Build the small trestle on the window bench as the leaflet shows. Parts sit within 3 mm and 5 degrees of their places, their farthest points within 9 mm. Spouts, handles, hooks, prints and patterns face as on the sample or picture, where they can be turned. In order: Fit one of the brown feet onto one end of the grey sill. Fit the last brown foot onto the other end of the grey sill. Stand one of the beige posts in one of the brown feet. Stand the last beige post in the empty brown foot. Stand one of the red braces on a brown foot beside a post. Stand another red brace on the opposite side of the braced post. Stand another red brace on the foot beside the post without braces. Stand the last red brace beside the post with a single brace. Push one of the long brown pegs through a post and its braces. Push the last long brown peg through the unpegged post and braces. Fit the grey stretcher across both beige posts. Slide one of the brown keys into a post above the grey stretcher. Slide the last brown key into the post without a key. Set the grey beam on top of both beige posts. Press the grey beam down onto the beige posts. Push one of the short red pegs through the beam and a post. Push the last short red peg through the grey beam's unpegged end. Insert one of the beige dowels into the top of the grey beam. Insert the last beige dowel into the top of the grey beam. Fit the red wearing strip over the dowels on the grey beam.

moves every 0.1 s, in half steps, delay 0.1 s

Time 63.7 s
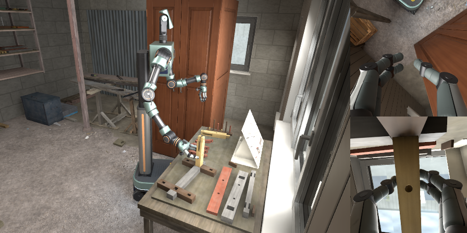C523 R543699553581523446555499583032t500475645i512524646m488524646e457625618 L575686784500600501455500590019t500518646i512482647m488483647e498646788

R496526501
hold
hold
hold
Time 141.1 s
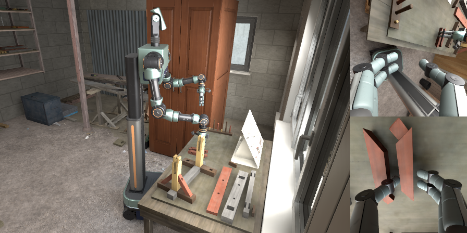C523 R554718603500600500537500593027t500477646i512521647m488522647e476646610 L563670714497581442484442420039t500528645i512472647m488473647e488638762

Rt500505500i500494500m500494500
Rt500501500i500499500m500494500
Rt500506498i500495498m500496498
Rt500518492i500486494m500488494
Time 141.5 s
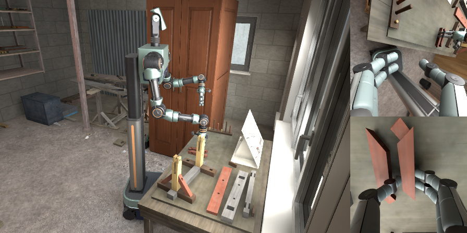C523 R554718603500600500537500593021t500479646i512518647m488518647e476646609 L563670714497581442484442420039t500528645i512472647m488473647e488638762

Rt500529485i500478490m500480490
Rt500531483i500476489m500477490
R498496499t500530484
R498480499
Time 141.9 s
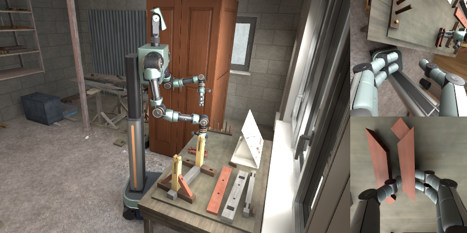C523 R554718603500600500537500593018t500482645i512517646m488517646e476646609 L563670714497581442484442420039t500528645i512472647m488473647e488638762

R498464499t500529485
R498450499
R498446499
R498448499
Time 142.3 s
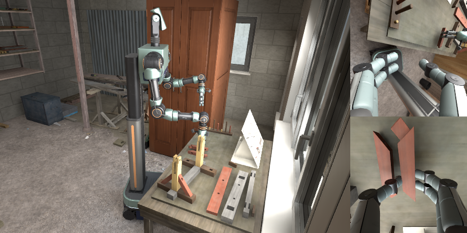C523 R554710603500600500537500593018t500482645i512517646m488517646e474646609 L563670714497581442484442420039t500528645i512472647m488473647e488638762

R498458499
R498474499
hold
hold
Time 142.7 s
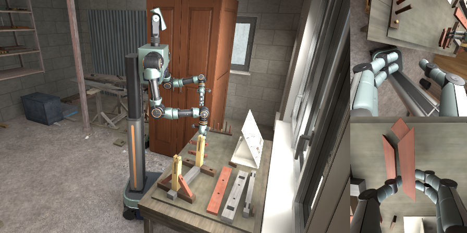C523 R554703603500600500537500593018t500482645i512517646m488517646e474646610 L563670714497581442484442420039t500528645i512472647m488473647e488638762

hold
R511492512505498497500 L511498484
R525486528510496493500 L527498464499502502500
R542480543519492491500 L543500444499504502500
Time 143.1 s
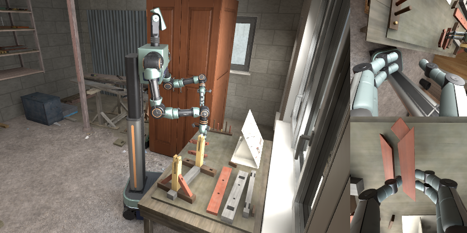C523 R556702606502600504536496593018t500482645i512517646m488517646e476646610 L566670710496581441484441421039t500528645i512472647m488473647e492640756

R553474553524488488500 L556500429499504502500
R562470560527486485500 L563498418501506504500
R561468563529486486500 L565498419501506504500
R560468565529486486500 L563498418499504502500
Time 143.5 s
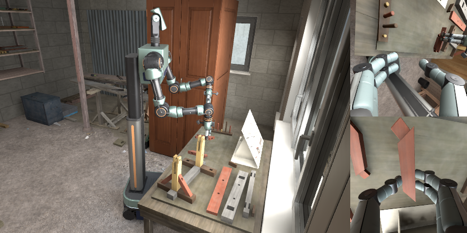C523 R569696619510597523525475593018t500482645i512517646m488517646e484645612 L580670694491580441482441422039t500528645i512472647m488473647e507640735

R562466566529486486500 L563498420499504502500
R562468566529486486500 L562498424499504502500
R562468566530486484500 L559498427499504502500
R562468566530486484500 L546498441499502502500
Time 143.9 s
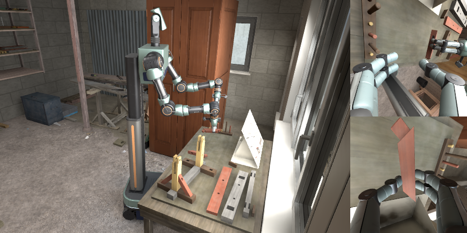C523 R583690634516588545512453588018t500482645i512517646m488517646e494641613 L593670677487580441481439423039t500528645i512472647m488473647e522632720

R561468563529486486500 L530496461500502500500
R562468566529486486500 L514498481
R560470565529488486500 L501498496
R559470563527488485500
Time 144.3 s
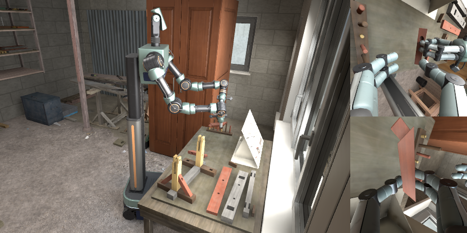C523 R598683648519574565497435576018t500482645i512517646m488517646e506636614 L598670672486580441480439423039t500528645i512472647m488473647e527628717

R552472557525488486500
R543476544520490489500
R531484530515494492500 L498498499
R513490514
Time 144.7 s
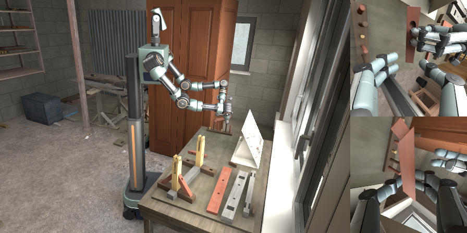C523 R608679658519562576486425564018t500482645i512517646m488517646e517628614 L598670672486580441480439423039t500528645i512472647m488473647e526629717

hold
R496496501
hold
hold
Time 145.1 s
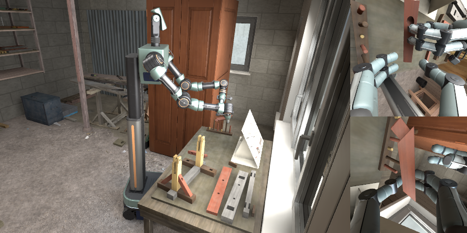C523 R608678659520561577486424564018t500482645i512517646m488517646e518627614 L598670672486580441480439423039t500528645i512472647m488473647e526629717

hold
L497514489498500499500
L494528479496502499500
L492532477496502499500
L494528477t500496500i500505499m500505499
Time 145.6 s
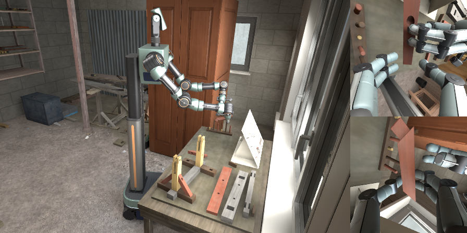C523 R608678659520561577486424564018t500482645i512517646m488517646e518627614 L597675669486579440479438424039t500528645i512472647m488473647e526629715

L494524479t500495500i500506499m500506499
L493522481i500506500m500506500
L493512490t500495500i500505500m500505500
L495502496t500495500i500505500m500505500
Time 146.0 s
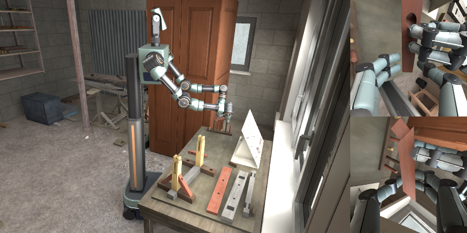C523 R608678659520561577486424564018t500482645i512517646m488517646e518627614 L596680665486578439479438425028t500523645i512478647m488478647e526628713

Lt500495500i500505500m500505500
Lt500495500i500505500m500505500
Lt500499500i500501500m500501500
L498498499t500489496i500509497m500509497
Lt500477489i500517492m500518492
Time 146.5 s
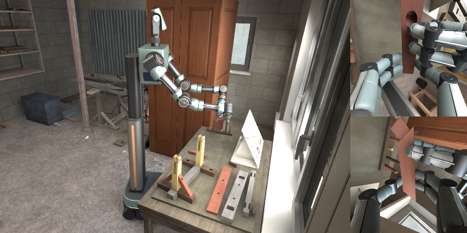C523 R608678659519561577486424564018t500482645i512517646m488517646e518627614 L596680665486578439479438424019t500518645i512483647m488483647e525629713

Lt500470483i500524489m500524489
Lt500471484
Lm500524489
L498496501
hold
L498496501
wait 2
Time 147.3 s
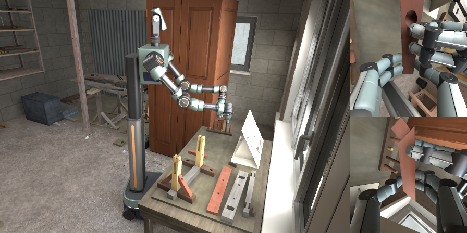C523 R608678659519561577486424564018t500482645i512517646m488517646e518627614 L596680665486578439479438424017t500517644i512483646m488483646e525629713

Rt500522490i500481492m500482493
Rt500508497i500493498m500494498
Rt500499500i500501500m500501500
Rt500498500i500502500m500502500
Rt500497500i500503500m500503500
Rt500496500i500503500m500503500
Rt500492501i500508500m500507500
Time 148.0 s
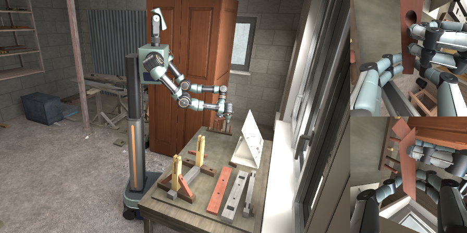C523 R608678659519561577486424564025t500478645i512521647m488521647e518627614 L596680665486578439479438424017t500517644i512483646m488483646e525629713

hold
Ri500505500
hold
R496496499m500501500
R494486486
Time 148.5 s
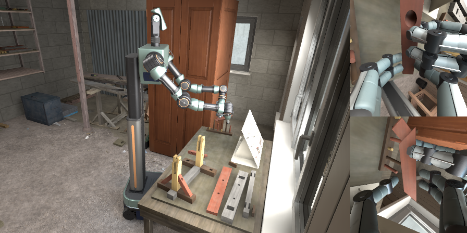C523 R608678659519561577486424564038t500472646i512527647m488527647e518627614 L596680665486578439479438424017t500517644i512483646m488483646e525629713

R488474469
R482468461
R476470460498498499500 L498494499499500498500
R457484469496496499500 L508478500498500491500
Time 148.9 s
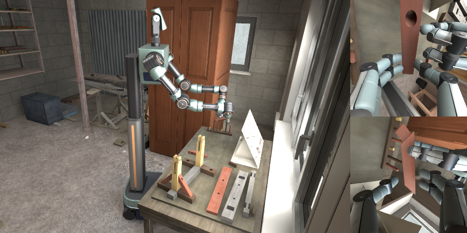C523 R606673653520561577486424564038t500472646i512528647m488527647e514631611 L596680665486578439479438425017t500517644i512483646m488483646e525629713

R437500480492496498500 L520460502498500487500
R418512487488496499500 L522452502498498485500
R406516487486496498500 L520456502498498485500
R400518486484496499500 L512472501
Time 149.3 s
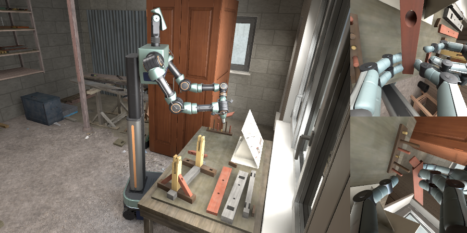C523 R592674648518567572483430569038t500472646i512528647m488527647e498640611 L601672665494578438474439425017t500517644i512483646m488483646e525629713

R403518484485496500500 L502490499499500498500
R401518484485496500500 L500498500
R401518484484498499500
R404518487484498499500
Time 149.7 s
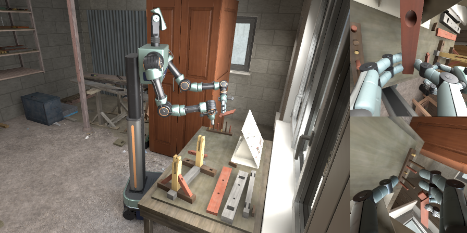C523 R570679644517574564481438576038t500472646i512528647m488527647e478646614 L602670665496578437473439426017t500517644i512483646m488483646e526628714

R410518486485500502500
R428512490489500501500
R450508494493500502500
R474504497496500501500
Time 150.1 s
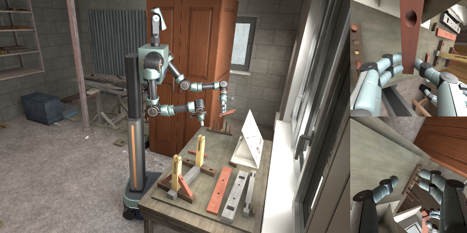C523 R553682641517580557481446582038t500472646i512528647m488527647e464646617 L602670665496578437473439426017t500517644i512483646m488483646e526628714

hold
hold
hold
hold
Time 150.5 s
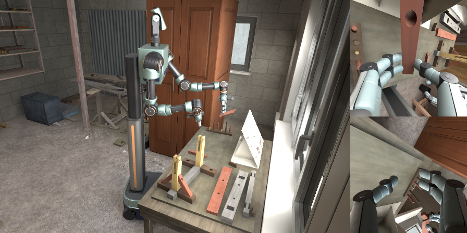C523 R551683641517581556482447583038t500472646i512528647m488527647e463646618 L603670665496578437473439426017t500517644i512483646m488483646e526628714

B500495497
B499487492
B497478486
B496469480
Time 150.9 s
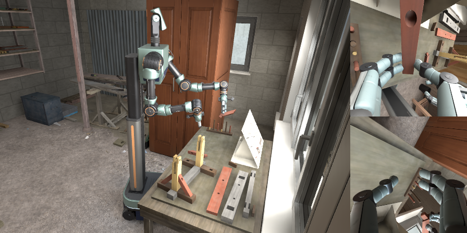C523 R550683637518582555483448583038t500472646i512528647m488527647e460646613 L602670661495578437472439426017t500517644i512483646m488483646e526628707

B495460474
B495452469
B494447465
B492442461
